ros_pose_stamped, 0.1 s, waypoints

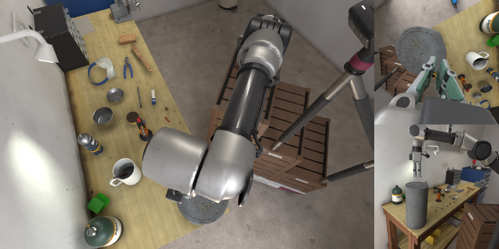R 350 651 1086, -2 -2 -100, 100 5 -2, 13. Camera 301 731 1611, 18 -43 -89, -93 -36 -2
pose: {position: {x: 0.3502, y: 0.6509, z: 1.0860}, orientation: {x: 0.688, y: 0.725, z: -0.015, w: 0.000}}
gripper: {position: 0.0129}

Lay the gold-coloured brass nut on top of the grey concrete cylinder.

pose: {position: {x: 0.3036, y: 0.6685, z: 1.0690}, orientation: {x: 0.675, y: 0.738, z: -0.016, w: 0.000}}
gripper: {position: 0.0000}
